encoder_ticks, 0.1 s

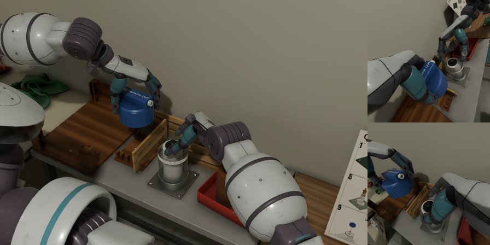R joints 5 86 41 137 97 -43 55, 556 -226 164, -5 70 -71, 100 8 0, 43, tips 22 15 153, 21 100 155, 9 55 82. L joints 136 33 -74 122 83 -76 45, 590 -85 229, 0 0 -100, -67 74 0, 93, tips 21 -3 154, 30 -119 155, 6 -115 155. Torso joints 273. Camera -311 -594 983, 73 29 -62, 37 -93 0
2100,3029,2512,3606,3156,1562,2675,43,22,15,153,21,100,155,9,55,82,3599,2424,1201,3439,2990,1184,2556,93,21,-3,154,30,-119,155,6,-115,155,273

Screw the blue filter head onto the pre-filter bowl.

2119,2965,2552,3608,3151,1484,2685,49,22,11,153,21,105,155,9,56,89,3618,2351,1184,3422,2962,1175,2625,78,23,-41,151,29,-103,158,6,-101,154,273
